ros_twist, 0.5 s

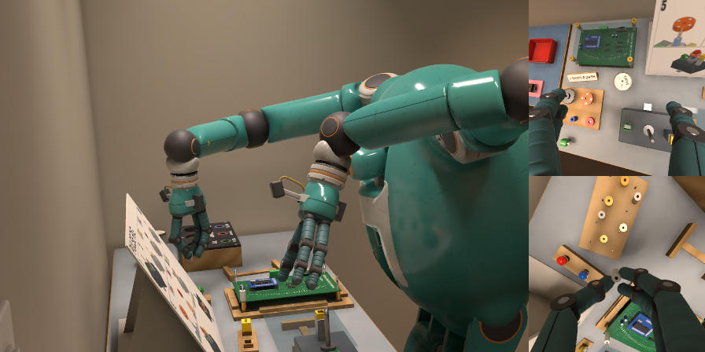R 506 -136 106, -2 -7 -100, -78 -63 5, 4, tips 0 -12 145, 12 11 146, -12 8 146. L 382 422 201, 43 23 -87, 6 -97 -23, 126, tips 0 75 145, 12 -74 147, -12 -74 147. Base. Camera 605 1688 600, -14 -97 -18, -99 16 -7

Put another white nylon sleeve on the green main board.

right_twist: {linear: {x: -0.167, y: 0.058, z: -0.016}, angular: {x: -0.02, y: 0.00, z: 1.10}}
right_gripper: {position: 0.001}
right_thumb: {thumb_x: 0.000, thumb_y: 0.000, thumb_z: 0.000}
right_index: {index_x: 0.000, index_y: 0.000, index_z: 0.000}
right_middle: {middle_x: 0.000, middle_y: 0.000, middle_z: 0.000}
left_twist: {linear: {x: 0.000, y: 0.000, z: 0.000}, angular: {x: 0.00, y: 0.00, z: 0.00}}
left_gripper: {position: 0.126}
left_thumb: {thumb_x: 0.000, thumb_y: 0.000, thumb_z: 0.000}
left_index: {index_x: 0.000, index_y: 0.000, index_z: 0.000}
left_middle: {middle_x: 0.000, middle_y: 0.000, middle_z: 0.000}
cmd_vel: {linear: {x: 0.000, y: 0.000}, angular: {z: 0.000}}
